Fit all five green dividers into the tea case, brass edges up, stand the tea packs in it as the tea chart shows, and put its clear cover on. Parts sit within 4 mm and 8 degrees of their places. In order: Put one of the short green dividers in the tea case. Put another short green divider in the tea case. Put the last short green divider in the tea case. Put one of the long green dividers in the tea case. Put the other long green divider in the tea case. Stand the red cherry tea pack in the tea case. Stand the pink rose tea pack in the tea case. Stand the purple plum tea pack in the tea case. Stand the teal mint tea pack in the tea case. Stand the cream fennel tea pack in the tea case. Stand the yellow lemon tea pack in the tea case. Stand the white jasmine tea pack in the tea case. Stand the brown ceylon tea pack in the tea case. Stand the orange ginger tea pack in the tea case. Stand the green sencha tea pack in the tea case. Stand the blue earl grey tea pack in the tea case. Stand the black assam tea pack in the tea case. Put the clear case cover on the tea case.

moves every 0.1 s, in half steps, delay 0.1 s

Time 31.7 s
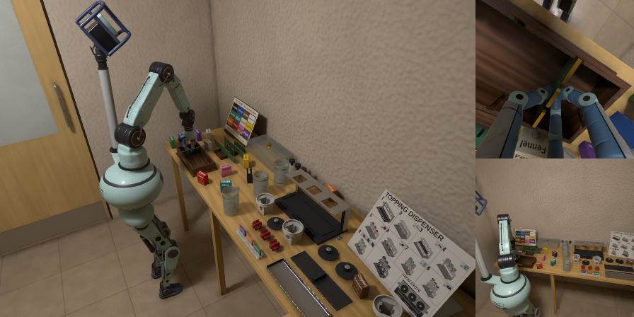C532 R413773722498600496455503589001t500488647i506505645m495505646e393632692

hold
Rt500508496i492495495m509494494
R499504502t500501500i499500500m501500500
Rt500498500i502501500m498501500
R499498502t500496500i503502500m497502500
R499474502t500491499i508504500m490505500
R502450501500504500500t500491499i509504501m490505500
R515440500499524498500t500496499m491504500
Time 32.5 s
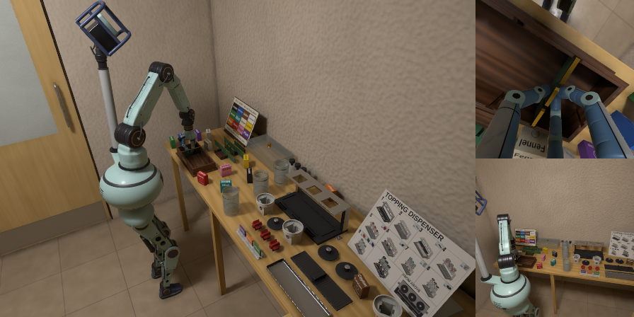C532 R413771723498600496455503589011t500482647i510507645m491507646e392631691

R532440502499546498500i505502501
R560446506501560498500t500502500
R586454509501564498500
R601466511499564498500
R609478511499562498500
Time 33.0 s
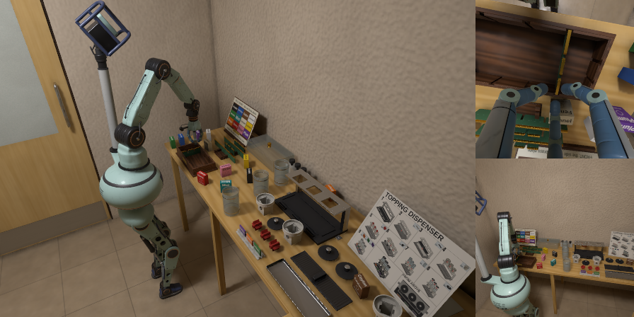C532 R425756724499600497495503600026t500479646i518510647m482511646e392625683

R611492511501558496500
R610502509501558496500
R610508509501558498500
R610512509501560498500
R604520508501562498500
